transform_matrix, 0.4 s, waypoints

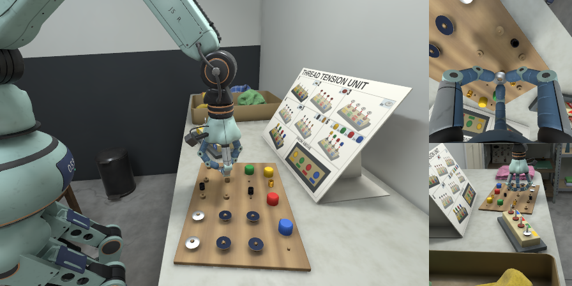R 446 -266 820, 0 0 -100, 26 96 0, 21, tips 0 -20 132, 16 9 132, -15 9 132. Camera 237 -686 1118, 37 83 -43, 90 -43 -5
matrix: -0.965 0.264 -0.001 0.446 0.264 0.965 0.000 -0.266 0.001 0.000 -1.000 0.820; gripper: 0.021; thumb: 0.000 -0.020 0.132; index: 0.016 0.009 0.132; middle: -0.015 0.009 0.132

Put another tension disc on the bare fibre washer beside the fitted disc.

matrix: -0.932 0.363 -0.001 0.493 0.363 0.932 0.001 -0.134 0.001 0.000 -1.000 0.849; gripper: 0.006; thumb: 0.000 -0.019 0.131; index: 0.012 0.007 0.130; middle: -0.012 0.007 0.130
